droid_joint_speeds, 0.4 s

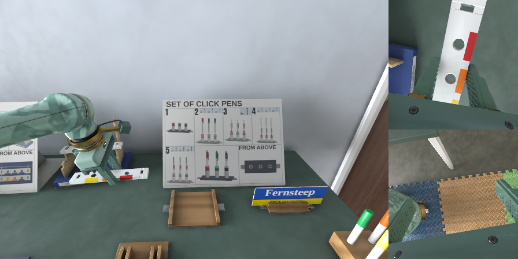R joints 63 114 -46 124 133 -69 -4, 421 -437 141, 35 24 -91, 57 -82 0, 110. L joints 52 92 -26 121 120 -98 4, 469 426 119, 27 -5 -96, -81 -56 -20, 36. Torso joints 164. Base. Head 28 27. Camera 230 44 455, 78 43 -45, 48 -88 0

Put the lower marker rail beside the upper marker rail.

[0.00, 0.00, 0.00, 0.00, 0.00, 0.00, 0.00, 0.00, 0.03, 0.31, -0.25, -0.64, 0.18, 0.31, -0.87, 1.00, 0.000, 0.000, 0.000, 0.000, 0.00, 0.00]
